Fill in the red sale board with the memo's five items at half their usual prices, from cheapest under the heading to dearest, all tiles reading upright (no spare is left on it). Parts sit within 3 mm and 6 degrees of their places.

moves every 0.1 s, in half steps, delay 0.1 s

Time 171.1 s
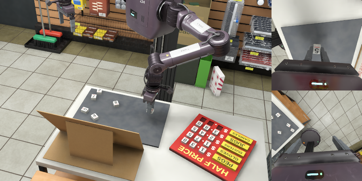C538 R418690621500600500435500576110e430609695 L541755532499600500469500405025e608657544

L626500480500444500500
L627498479500444497500
L627498479500444497500
L626498480500444500500e550496581
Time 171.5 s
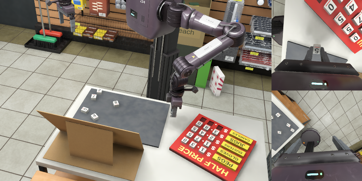C538 R418690621500600500435500576110e430609694 L566755528500600500507500400025e622656559

L626500480500444500500e539500574
L626500480500444500500e528498563
L626498480500444500500e522498552
L623498480499444498500
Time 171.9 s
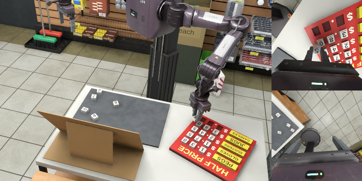C538 R418690621500600500435500576110e430609694 L595756523499600501549501413025e632655576

L609498481499450498500
L591500485499460498500
L566506490499470498500
L545514495500480500500
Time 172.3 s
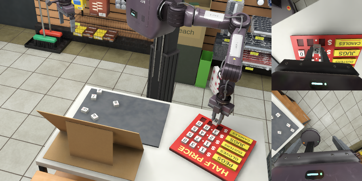C538 R418690621500600500435500576110e430609694 L617756518500600500577500436025e634654583

L524518498500490500500
L511518501499496498500e499512496
L503514503
L500508503
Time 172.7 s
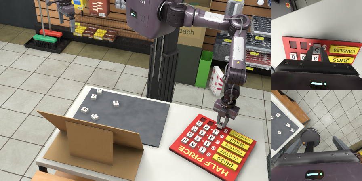C538 R418690621500600500435500576110e430609694 L622760518500600500581500442025e634656582

L500504503
hold
hold
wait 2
L498498504
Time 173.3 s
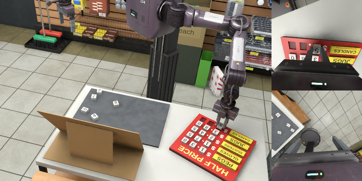C538 R418690621500600500435500576110e430609694 L622761518500600500581500441025e634657582

hold
L498498504
hold
hold
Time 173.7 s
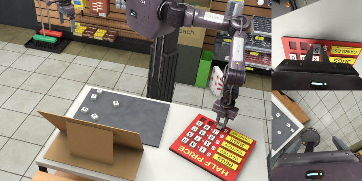C538 R418690621500600500435500576110e430609694 L622761518500600500581500441025e634657582

hold
L501500502
L501504502500498500500
L500508503
L500508503
L501506502
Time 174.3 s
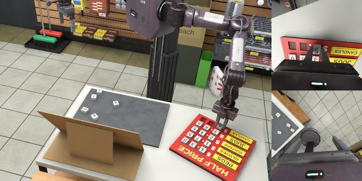C538 R418690621500600500435500576110e430609694 L622763518500600500582500442025e634657581

L501506502
hold
hold
L500498503500500500510
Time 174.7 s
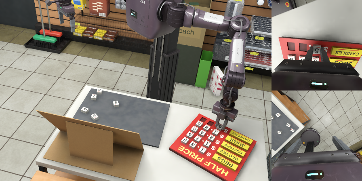C538 R418690621500600500435500576110e430609694 L622764518500600500582500442025e633657581

L500498503500500500506
hold
hold
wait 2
L500496503
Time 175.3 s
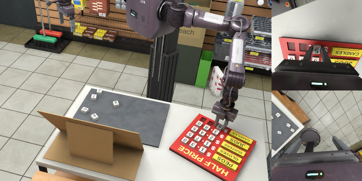C538 R418690621500600500435500576110e430609694 L622764518500600500581500442031e633657580

L500484503
L500472503500502500504
L491466508500506500500
L476468512500510500500
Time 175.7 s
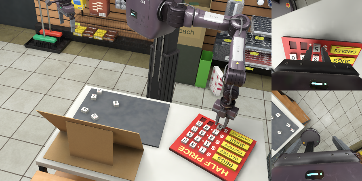C538 R418690621500600500435500576110e430609694 L621760518500600500581500441031e634656582

L453480518500520500500
L428492522500532500500e502502499
L402498525500544500500e497504487
L383500530500552500500e492502471
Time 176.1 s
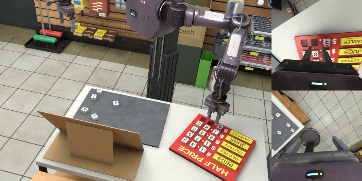C538 R418690621500600500435500576110e430609694 L608757522500600500568500426035e634655583

L377500533500554500500e486502457
L376498531501554502500e479504442
L376498531501554502500e470506431
L376498531500554500500e461506421
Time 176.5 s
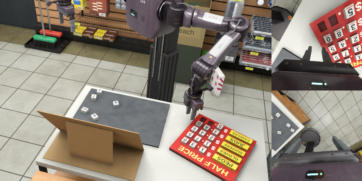C538 R418690621500600500435500576110e430609694 L581757528500600500532500405035e631655574

L377498533498554501500e451504414
L378498537498554501500e438506411
L379498541500554500500
L379496541500554500500
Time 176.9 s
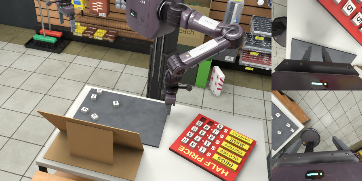C538 R418690621500600500435500576110e430609694 L553757536500600500489500401035e620657556

L383498546501552502500
L384498550501552502500
L384498553500554500500e369504431
L386498556500554500500e362502444
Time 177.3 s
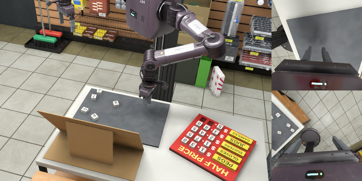C538 R418690621500600500435500576110e430609694 L526757546500600500450500413035e597659537

L387498561500554500500e358504461
L388496562500554500500e356504478
L388496562500554503500
L390498564500554503500
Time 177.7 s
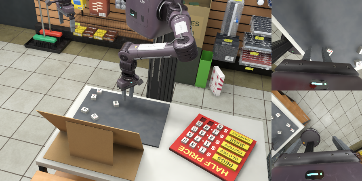C538 R418690621500600500435500576110e430609695 L501757559500600500419500442035e565659528

L391498565500554500500
L391498563500554500500e371502535
L403498555500548500500e391496540
L420498544501538502500e412494541
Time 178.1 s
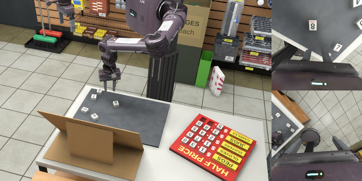C538 R417690621500600500435500576110e430609695 L476757573501600500402501480035e535661533

L443500531500528503500e444500530
L461500519500520503500e464500522
L481508508500510500500e480508514
L491512502500504500500e491510508
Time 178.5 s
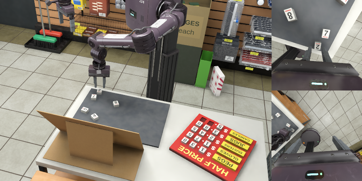C538 R417690621500600500435500576110e430609695 L464757579500600500400500499035e521660540

L498512501e495506504
L503508500
hold
hold
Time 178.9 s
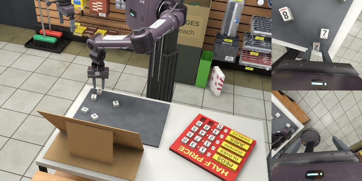C538 R417690621500600500435500576110e430609695 L463760579500600500400500500035e519661541

hold
hold
L503500500
L504500499
L506500498
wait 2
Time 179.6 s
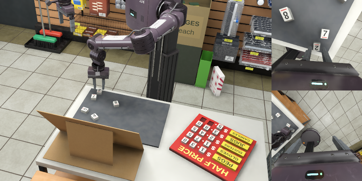C538 R417690621500600500435500576110e430609695 L464760579500600500400500500035e520661541

hold
L503506500
L504516502
L504520502
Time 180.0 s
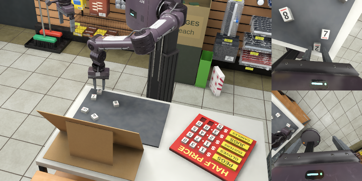C538 R417690621500600500435500576110e430609695 L464761579500600500400500500035e520662541

L502518499
L502512499
L503508500498500501483
hold
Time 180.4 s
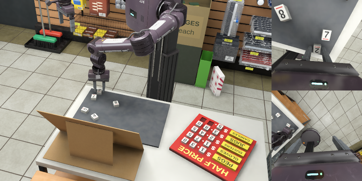C538 R417690621500600500435500576110e430609695 L464765579500600500400500500035e519664542

hold
L501498502
hold
hold
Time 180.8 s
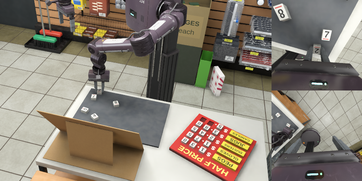C538 R417690621500600500435500576110e430609695 L464765579500600499400500500025e519664542

L503496500
L503484500
L504470499500500500490
L515462496500496500500
L525462490500488500500
